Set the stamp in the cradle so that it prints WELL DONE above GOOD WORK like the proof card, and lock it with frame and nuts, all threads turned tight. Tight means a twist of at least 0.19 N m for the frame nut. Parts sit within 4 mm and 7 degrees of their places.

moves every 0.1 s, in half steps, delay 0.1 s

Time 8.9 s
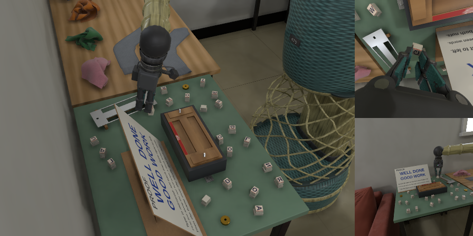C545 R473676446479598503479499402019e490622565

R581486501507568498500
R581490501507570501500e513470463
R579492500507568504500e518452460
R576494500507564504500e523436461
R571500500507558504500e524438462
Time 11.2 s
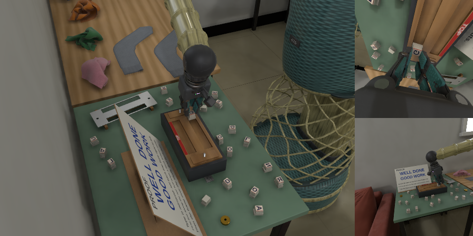C545 R506681447490595530406501467019e497607547

R500506503
R499504501
R500504500
hold
hold
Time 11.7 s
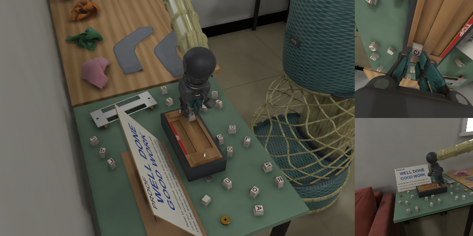C545 R506683447490595530406501467019e497608547

R500502500500500500510
R500502500500500500507
R500500500
hold
hold
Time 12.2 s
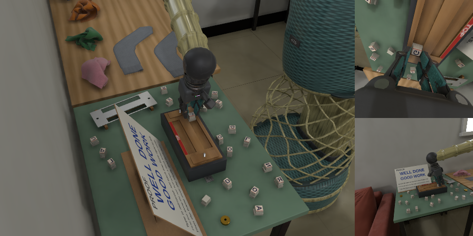C545 R506683447490595530406501467026e497608547

hold
R501486501500498500500
R502470504499494499500
R507462510497478494500
R513464518494460489500
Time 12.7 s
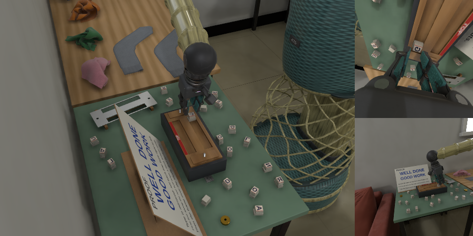C545 R507679448490595528407501463026e497606548

R520482529489440485500e483512560
R524500536487426482500e476530576
R524516539487418485500e478536577
R524522539485416489500e482536576
R527522539486416492500e485536578
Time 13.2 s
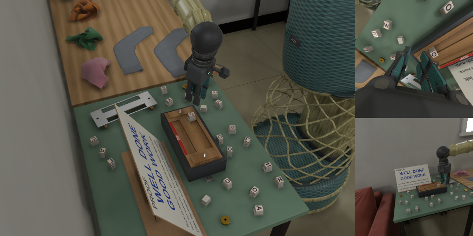C545 R513678457490599511450504413026e493610565

R527522539486416495500e487540576
R527522539486416498500e490538578
R527520539485414502500e495534579
R527518539485414508500e497536577
R527514539485416510500e500534579
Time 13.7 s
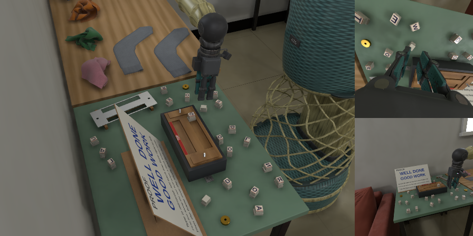C545 R520684467491599488530491405026e490620586

R527512539484416515500e505530580
R524510539484418518500e508528583
R526508537484422520500e511524576
R523508534485428522500e513522575
R520510529488440519500e512518563
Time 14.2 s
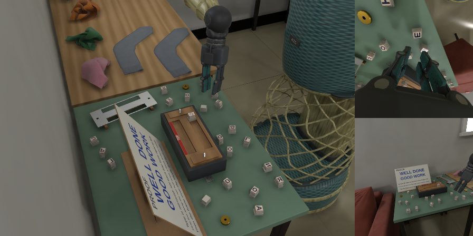C545 R527687478493594467589491455026e491628608

R515512522491454516500e510518548
R510512512493472510500
R506512505497486506500
R501508501499494504500
R500504500499498501500
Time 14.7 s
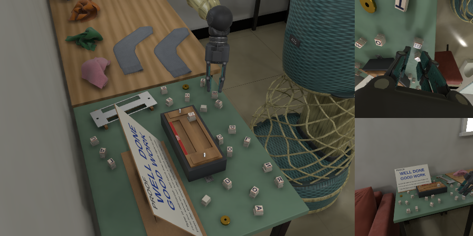C545 R530690482494591459599500485026e493632619

hold
hold
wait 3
R501506499
R503514497500502500500
R503522497
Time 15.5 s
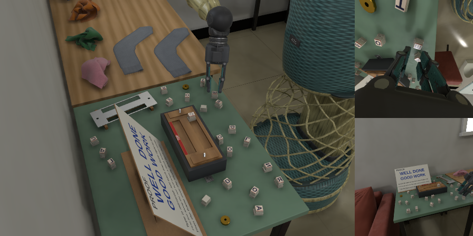C545 R530691482494591458599500486026e494632619

R501524499
R501518499
R500508497
R499502499
R500500500
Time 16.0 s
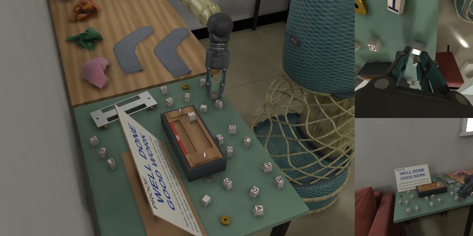C545 R530696482494591458599500485026e493635618

R500500500500500500474
hold
hold
hold
hold
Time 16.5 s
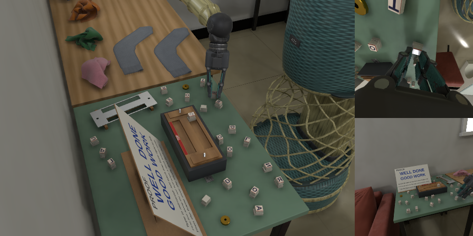C545 R530696482494591458599500485019e493635618

hold
R501486499500502500500
R500470494501508499500e497490494
R494454480505520491500
R487448464511536485500
R482452448513552482500
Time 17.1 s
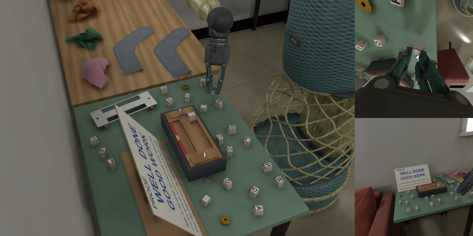C545 R530690480493591460597498478019e492632615

R479460437518564481500e485458399
R478470433518570481500e489464391
R476476432516572485500e494464394
R478482433515572489500e501464392
R476486434517574491500e506468394
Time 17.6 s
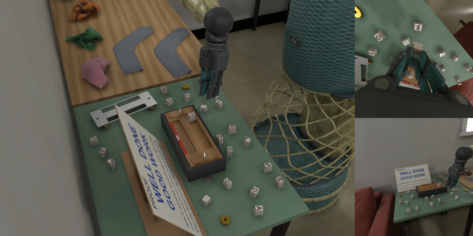C545 R523679461491598482560491421019e490621588

R475490433517574494500e510470395
R476494432515574498500e516470395
R478496433514574502500e520474396
R476496432513574507500e524476397
R475494433513576509500e530476397
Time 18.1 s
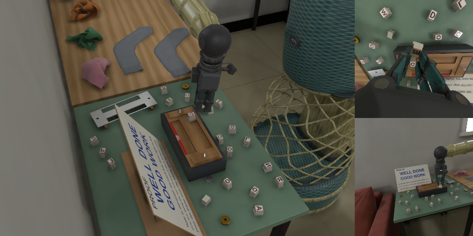C545 R517677445489599503500503400019e493613559

R476494432513574512500e536478397
R476494432515572516500e541480396
R476492434514572521500e547482393
R479492437512568522500e555468399
R479494440509562522500e563460406
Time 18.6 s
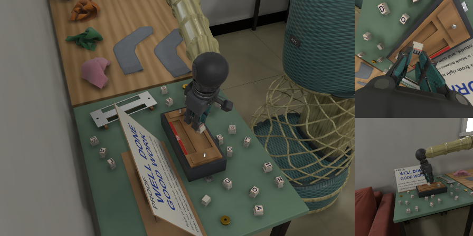C545 R509675424487595528428510431019e503607530

R481496450508552521500e555476420
R486502462508540518500
R489508476505524513500
R494510489502512507500
R497506497
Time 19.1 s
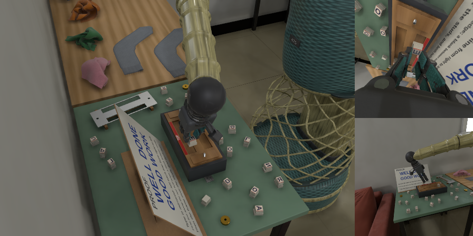C545 R505675413486591540407501464019e516603509

R500502500499502501500
R501500499
hold
R500500500
hold
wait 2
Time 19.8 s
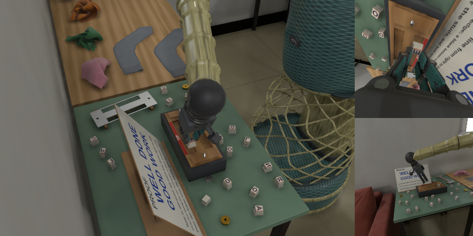C545 R505676413486591540406500465019e517604509

R500506500
R500514500499500501500
R501518499
R501518499
R501516499
R499514499
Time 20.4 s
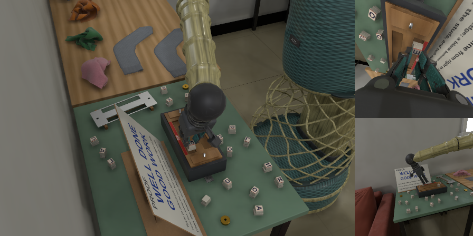C545 R505679413485591539406499465019e516605508

R500510497
R503506497
R501508499
R500506500
hold
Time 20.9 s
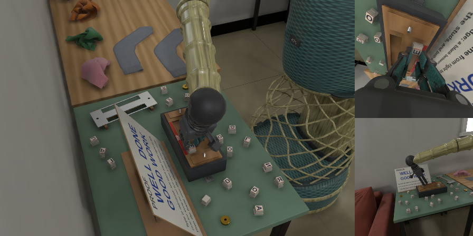C545 R505682412485591539406499465019e517607508

hold
R500500500500500500510
R500500500500500500507
hold
hold
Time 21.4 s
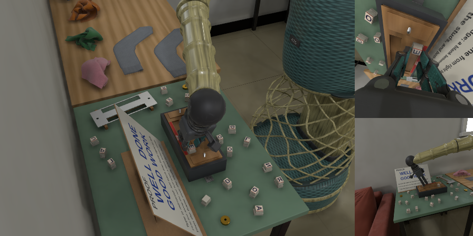C545 R505682412485591539406499465026e516607508

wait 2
R501486501500498500500
R503470500500492497500
R506450500501474490500
R510440498502456483500
R518444495499440477500
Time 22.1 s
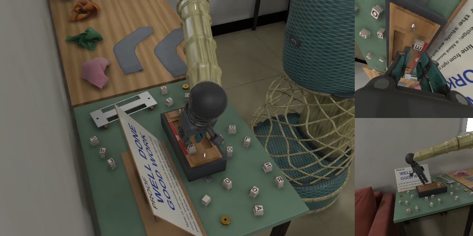C545 R506676412485591538410503457026e517604509

R527458492498428473500
R536476490496422472500
R543488488492420471500
R549496488488420472500
R550500487486420474500
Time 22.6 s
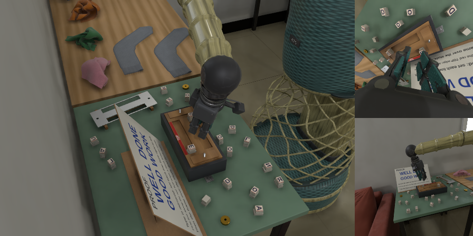C545 R514666410486596524461517410026e513602515

R553504487485420478500
R555508485482422481500
R555512485481422485500
R553514487478424488500
R556516486477424492500
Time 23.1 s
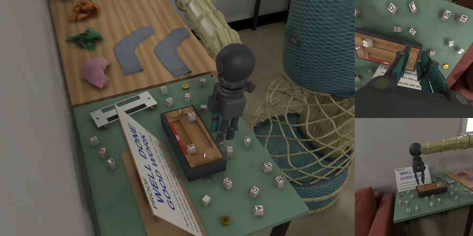C545 R527667406495600504530505405026e506610522

R558518488476422497500
R559522486475424501500e482552516
R560526485475426504500e486556509
R562532486475426507500
R563538488475428509500
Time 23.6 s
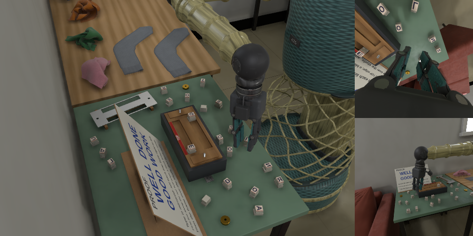C545 R545674402504598479590487458026e502622527

R562544489475434512500
R556546489476442514500
R546542491481452512500
R535538494485464511500
R522530496490478505500
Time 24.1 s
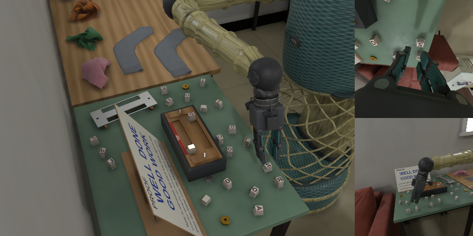C545 R561685399511592463598496518026e500634527

R513520498494488503500e499524501
R504510501
hold
R500500500
hold
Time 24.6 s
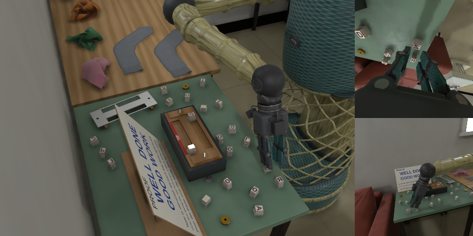C545 R564690398512591460596500529026e500638527

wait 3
R500508494
R500516492500500497500
R500522494
R500524500
R501518501
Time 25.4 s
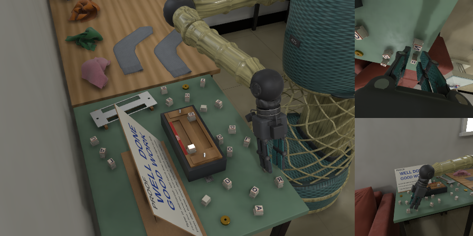C545 R564693397513591460596499529026e501640527

R500512500
hold
hold
R501498499500502500474
hold
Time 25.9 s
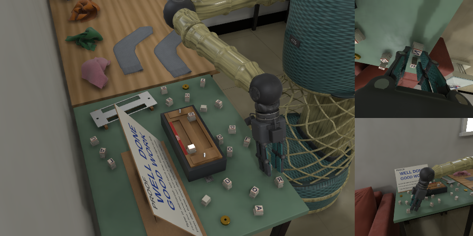C545 R564696397513591460596499529026e501642527

R501500501
hold
hold
hold
R497490500501502499500
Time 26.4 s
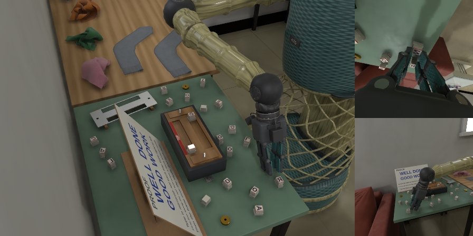C545 R564696397513591460596499528019e501642527

R493476502503508497500
R482468505510524493500
R469466510517540488500
R458470513525556485500e501472499
R451474515528568485500e503472497
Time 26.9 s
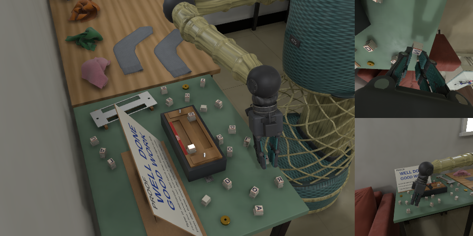C545 R559689399511593465599490505019e500637527

R450482516528572485500
R448486518528574488500
R447486516527576492500
R447486516527578495500
R447484516524578498500
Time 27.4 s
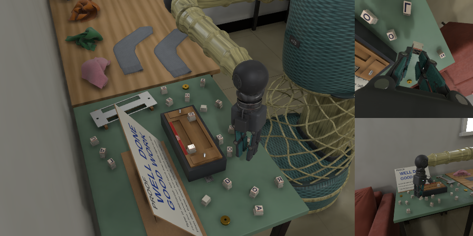C545 R544684404504599485576487436019e501628526

R448484518523578502500e510466490
R448482518523576505500
R447482516521576506500
R447480516520578511500
R448480518518578513500
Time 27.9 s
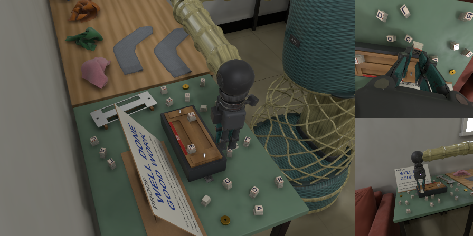C545 R531680408498600503519504402019e504618523

R447480516516576518500
R447482516516576521500
R447484516515576522500
R447488516514574526500
R453492516512570528500e518484478
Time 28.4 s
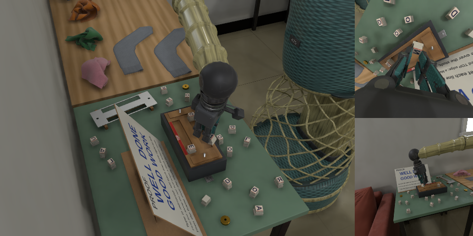C545 R514674413491596525439515422019e509608519

R457494514510562528500
R462500511508550524500e518480481
R472506510506538520500e525466479
R483510506503524514500e519472485
R492510503500512508500
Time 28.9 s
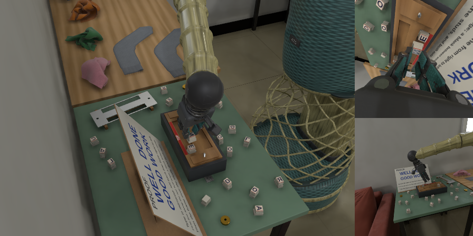C545 R504674417486591539408502461019e514602513

R496506502500506503500
hold
hold
hold
R500500500
hold
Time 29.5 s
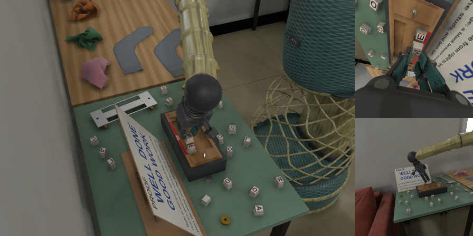C545 R503675417486591540406500465019e515601512

hold
R500508500500500503500
R501516499502502504500
R501520499502502504500
R501520499
R500516500
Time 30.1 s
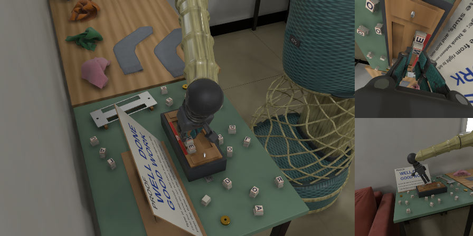C545 R504678417484590540406498466019e516602511

R500512500
R501510499
R501508496
R501506496
R501504499
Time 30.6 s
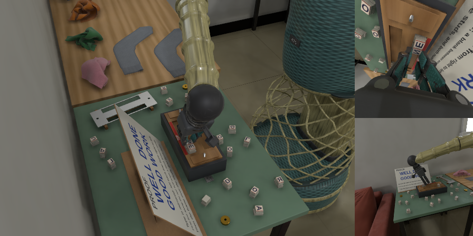C545 R504682417483590540406498466019e516604510

hold
hold
R500500500500500500510
R500500500500500500507
hold
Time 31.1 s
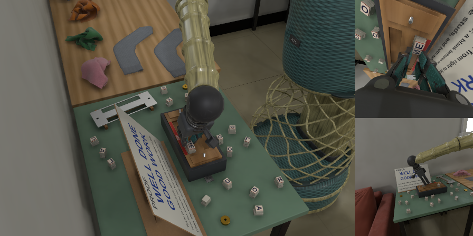C545 R504682416484590540406498466019e516604510

hold
hold
hold
R501488501500502500500
R506476503497506500500
R514470508493518502500
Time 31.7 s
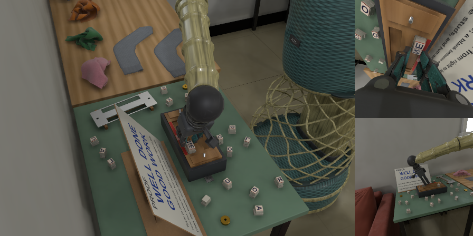C545 R504682416484590540406498466026e516603510

R525470515489534503500
R535476518485550502500
R545486522483562501500
R548490525486568501500
R548490525487570499500
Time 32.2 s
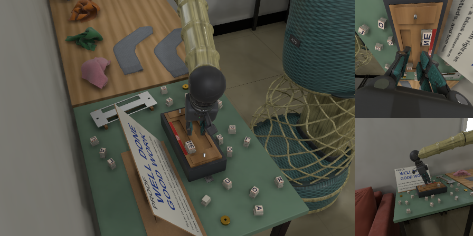C545 R512675420495594533400493504026e512598519

R549490526489572498500
R549492526493572496500
R548504525495570493500
R546520524497568492500
R538540521500560492500
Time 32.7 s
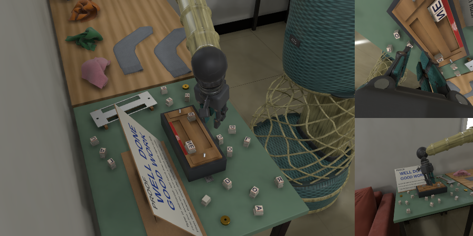C545 R524673426513597523420496560026e507593532

R530554517502548491500
R525560512501534493500
R516554506501522496500
R509536505500512497500
R503522503
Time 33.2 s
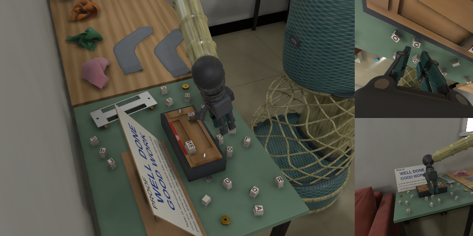C545 R533687431527595513456500590026e503597537

R500512500
hold
hold
R501500501
hold
R500500500
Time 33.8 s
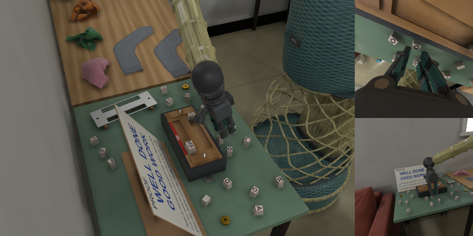C545 R533691432528595513458500591026e503599537

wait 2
R501506499503502500500
R503514497504502498500
R501520499
R499520499
R500516500
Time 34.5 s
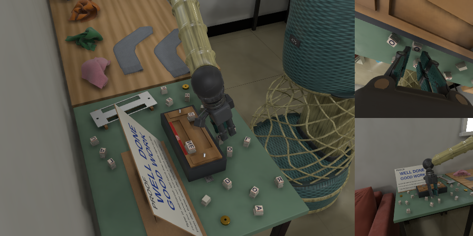C545 R534693431529595514459499591026e503601536

R500510500
hold
hold
R503500500500502500474
hold
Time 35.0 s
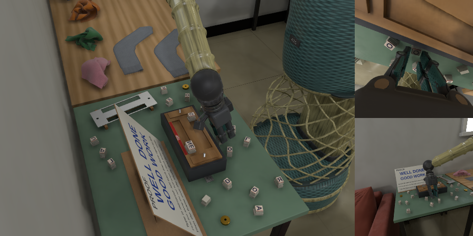C545 R533696431529595514459499591026e503602535

R500502500
hold
hold
hold
R500486500
R500468500500498500500
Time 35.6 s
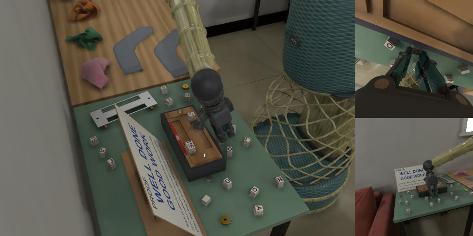C545 R533696431529595514459499591019e503602536

R497438500499494501500
R494416497499490501500
R486414495497480503500
R477428492494468503500
R463450487494452503500
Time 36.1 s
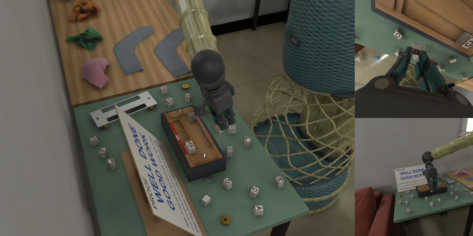C545 R532681431527595514454500589019e505594538

R453472483495436506500
R447496481496426507500
R444510481496422507500
R444514481500420506500
R444512481503422506500
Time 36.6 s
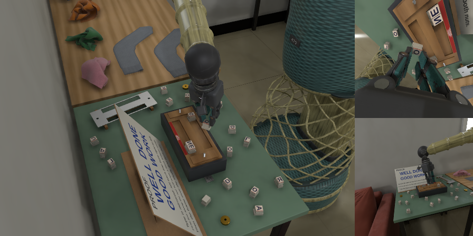C545 R520672427513597521414501550019e506596532

R448510482506426503500
R451504485507430501500
R458502486507442501500
R470504488506456503500
R481510494506472503500
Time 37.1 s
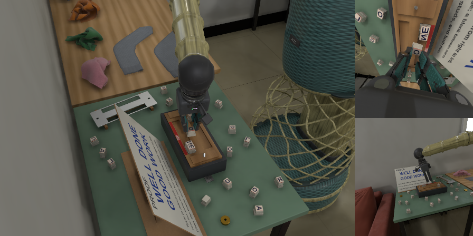C545 R505674422494596528402500479019e508600525

R490512496504486501500
R497510497500494500500
hold
hold
hold
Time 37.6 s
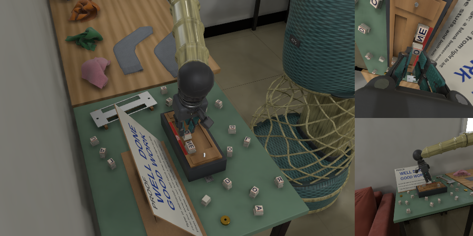C545 R502676421489595529406500466019e509601523

hold
R500500500
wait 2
R500508500500500503500
R501516499500502503500
R501520499
R500518497
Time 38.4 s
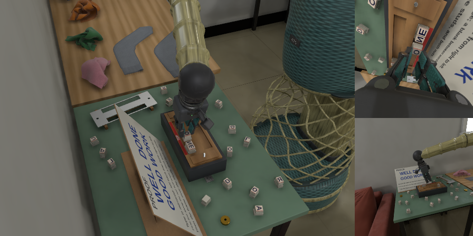C545 R502677421489595529406499466019e509601522

R500516500
R500512500
R501508499
R501504496
R500504497
